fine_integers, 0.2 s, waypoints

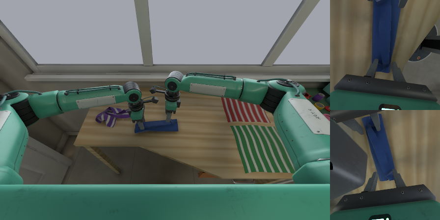R 532 -16 824, -16 12 -98, 99 0 -17, 44. L 504 120 795, -13 -9 -99, -99 -1 13, 41. Base. Head 0 52. Camera 131 0 1395, 61 0 -79, 0 -100 0
53234,-1628,82449,-20911,-20634,450,4443,50421,11961,79478,21228,-20925,-417,4069,0,0,0,-17,9072

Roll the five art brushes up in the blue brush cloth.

53248,-1626,82443,-20910,-20633,452,4443,50303,11992,79486,21281,-20989,-286,3468,-1,-11,-1,-18,9072
